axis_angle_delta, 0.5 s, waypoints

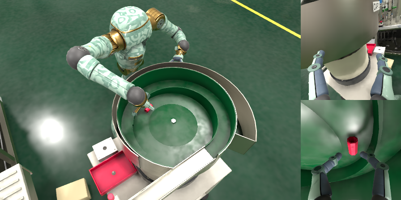R 397 -224 394, -9 42 -90, -99 -17 2, 30, tips 0 -21 96, 0 20 96. L 301 56 375, 40 -91 -7, -87 -35 -35, 83, tips 0 50 96, 0 -49 97. Camera 768 -566 1119, -43 41 -80, 70 72 -1

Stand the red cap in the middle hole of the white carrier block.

right position: -0.4 -0.6 -2.0; rotation: -0.48 -0.47 0.74 0.7; gripper: 3.0; thumb: 0.0 0.0 0.0; index: 0.0 0.0 0.0
left position: 0.0 0.0 0.0
